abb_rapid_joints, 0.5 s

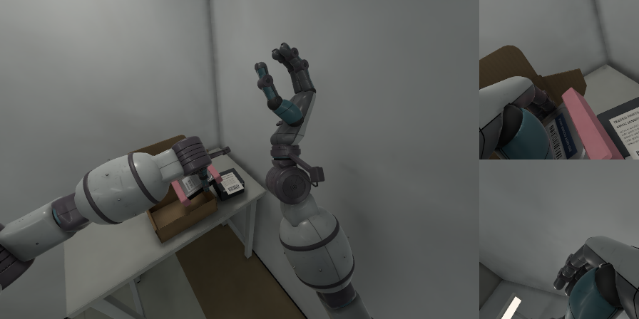R joints 25 14 -13 135 89 22 23, 547 -163 613, 32 51 80, 56 -78 28, 46, tips 21 25 153, 30 91 155, 6 92 154. L joints 74 32 -70 113 26 -97 91, 689 34 188, 8 -9 -99, -93 -37 -4, 95, tips 22 -1 154, 30 -117 155, 6 -117 155. Torso joints 526. Base. Camera 163 -16 711, 75 -15 -65, -20 -98 0
T_ROB_R: MoveAbsJ [24.9,13.7,-12.5,135.4,88.8,22.0,22.9], vmax, fine, tool0;
T_ROB_R: g_MoveTo 45.9;
T_ROB_R: Set_thumb [21.4,25.0,153.3];
T_ROB_R: Set_index [29.8,90.8,154.7];
T_ROB_R: Set_middle [5.8,91.6,154.4];
T_ROB_L: MoveAbsJ [74.4,32.3,-70.2,113.3,25.8,-97.5,91.0], vmax, fine, tool0;
T_ROB_L: g_MoveTo 95.4;
T_ROB_L: Set_thumb [21.5,-1.0,153.9];
T_ROB_L: Set_index [29.5,-116.6,155.1];
T_ROB_L: Set_middle [5.5,-117.0,154.7];
Set_torso [526.5];
Set_base [0.0,0.0,0.0];

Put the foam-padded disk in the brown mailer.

T_ROB_R: MoveAbsJ [24.9,13.7,-12.5,135.5,88.9,22.1,22.9], vmax, fine, tool0;
T_ROB_R: g_MoveTo 45.7;
T_ROB_R: Set_thumb [21.4,24.8,153.3];
T_ROB_R: Set_index [29.8,91.0,154.8];
T_ROB_R: Set_middle [5.8,91.9,154.4];
T_ROB_L: MoveAbsJ [73.4,36.8,-71.1,113.9,28.3,-101.4,89.6], vmax, fine, tool0;
T_ROB_L: g_MoveTo 80.5;
T_ROB_L: Set_thumb [22.7,-35.8,152.9];
T_ROB_L: Set_index [29.0,-94.0,156.1];
T_ROB_L: Set_middle [5.8,-104.6,154.4];
Set_base [0.0,-0.1,0.0];
